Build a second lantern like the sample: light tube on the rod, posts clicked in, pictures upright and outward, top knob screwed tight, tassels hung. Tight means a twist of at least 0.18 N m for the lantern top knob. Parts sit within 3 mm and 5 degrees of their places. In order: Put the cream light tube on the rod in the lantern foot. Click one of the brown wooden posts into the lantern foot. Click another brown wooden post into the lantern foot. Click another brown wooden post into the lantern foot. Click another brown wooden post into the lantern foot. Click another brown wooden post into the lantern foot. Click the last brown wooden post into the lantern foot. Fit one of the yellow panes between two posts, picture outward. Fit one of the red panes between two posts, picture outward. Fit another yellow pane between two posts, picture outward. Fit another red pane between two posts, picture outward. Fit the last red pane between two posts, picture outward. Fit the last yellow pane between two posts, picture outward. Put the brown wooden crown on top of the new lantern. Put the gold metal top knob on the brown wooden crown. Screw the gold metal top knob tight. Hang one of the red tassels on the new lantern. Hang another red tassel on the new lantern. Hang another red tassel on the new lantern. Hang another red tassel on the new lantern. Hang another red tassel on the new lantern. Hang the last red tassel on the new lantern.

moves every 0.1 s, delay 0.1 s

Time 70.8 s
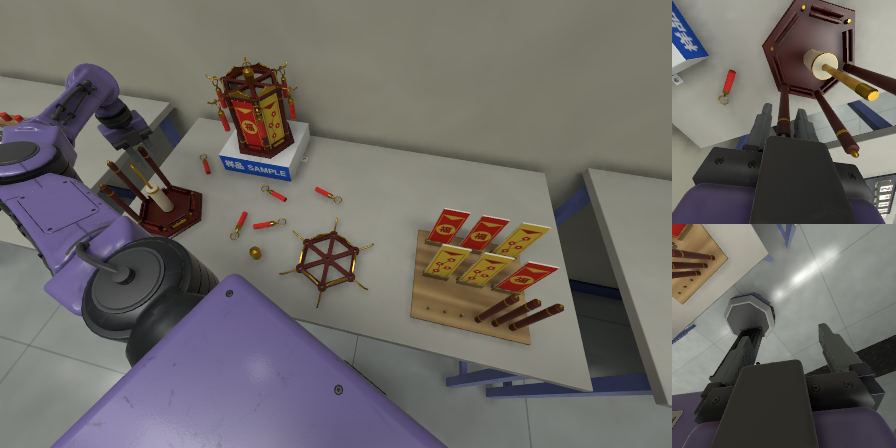C557 R627594224500600500580500440094e609579152 L369645393501600500429501430034e395576314 E537557

L500488499
L500474499
L500463499
L502459500500500500503
L506464498
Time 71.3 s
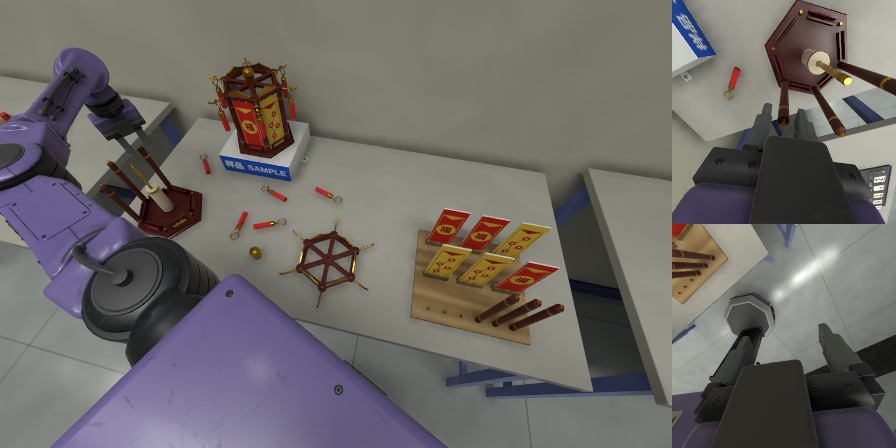C557 R627594224500600500580500440094e609579152 L369633393501600500429501430037e394575312 E537557

L514472496
L530480491
L546486486
L560492481
L567496478
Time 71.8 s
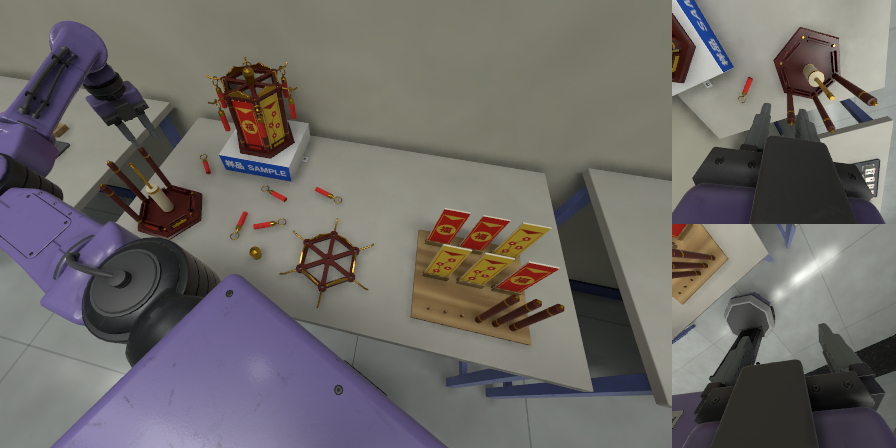C557 R627594224500600500580500440094e609579152 L385623388500600501429501430037e389575304 E537557

L571498476
L571500475499499499500
L571501473
L571501473
L571501472
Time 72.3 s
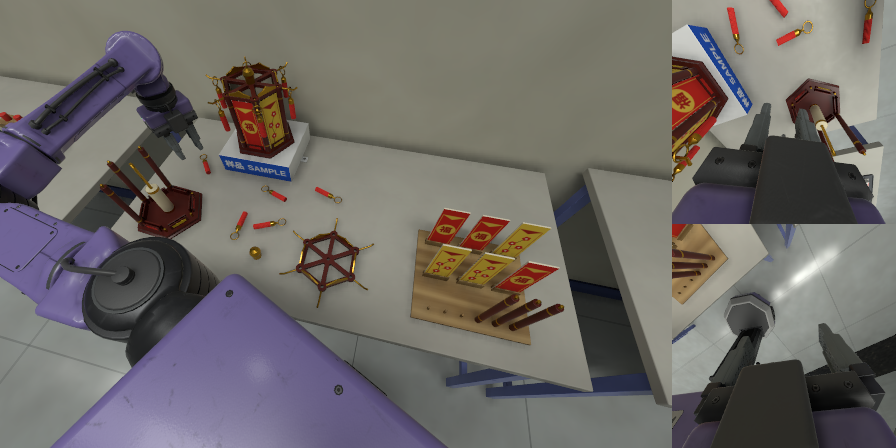C557 R627594224500600500580500440094e609579152 L414623378500600501429500429037e387575298 E537557

L571501472
L571501472
L570501472
L569501471
L569501470
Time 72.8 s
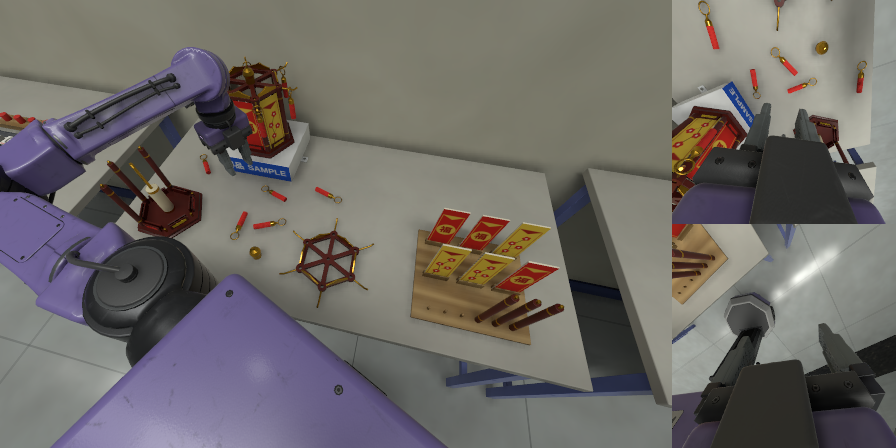C557 R627594224500600500580500440094e609579152 L447623365500600501430500429037e389573303 E537557

L570501469499499500500
L569501469
L568501468
L568501468
L568501467
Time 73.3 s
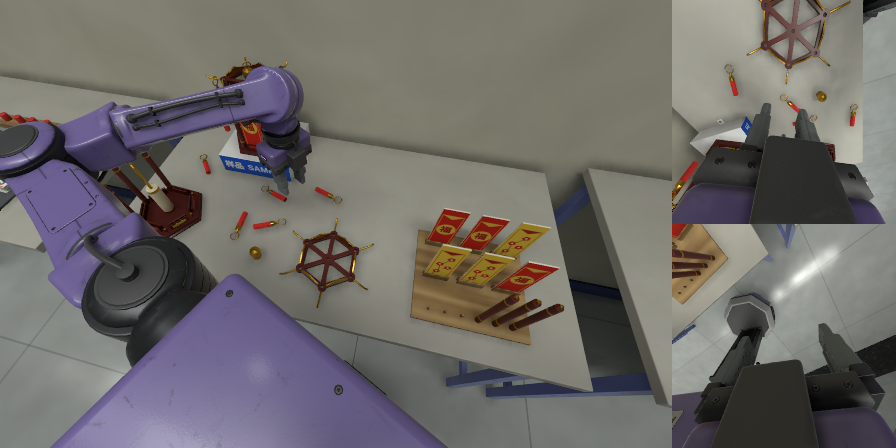C557 R627594224500600500580500440094e609579152 L479623351499600500430500428037e399573319 E537557

L567501466e551504542
Re500501501 L567500466e557505539
L567500466e563504535
L567500466e569502529
L567502465500499499500
